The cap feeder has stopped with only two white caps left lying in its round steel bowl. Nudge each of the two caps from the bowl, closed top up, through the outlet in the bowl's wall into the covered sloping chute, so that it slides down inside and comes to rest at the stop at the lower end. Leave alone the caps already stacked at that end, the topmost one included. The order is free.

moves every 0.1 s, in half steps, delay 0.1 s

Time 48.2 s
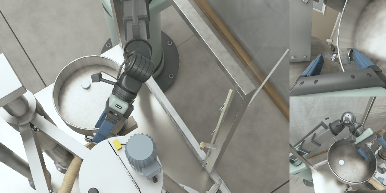C571 R452832337446547430493580559094e481820397

hold
hold
hold
hold
hold
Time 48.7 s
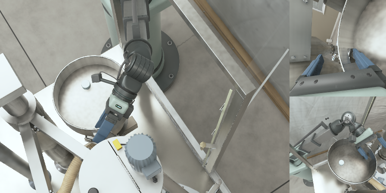C571 R452832337446547430493580559094e481820397

hold
R490494522504514502500
R482490543507528502500
R480490553505532503500
R477490555505534503500
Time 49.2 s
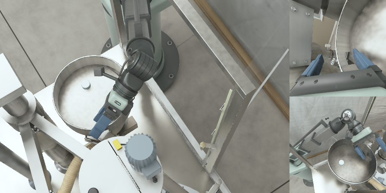C571 R449830343437549440500578562094e483818397

R477490558503534503500
R477488561501536504500
R477490564501534504500
R477492561500534503500
R478492563500534503500
